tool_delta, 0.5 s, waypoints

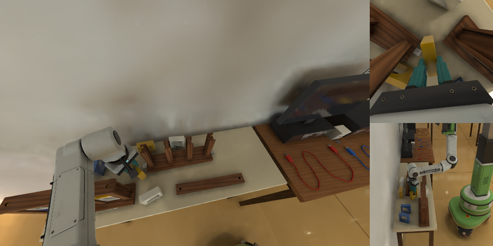R -225 531 164, 0 100 0, -52 0 -85, 25. Base. Head -20 53. Camera 627, 0 80 60, 100 0 0

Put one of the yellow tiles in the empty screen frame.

R551502388500500553475 B500500500
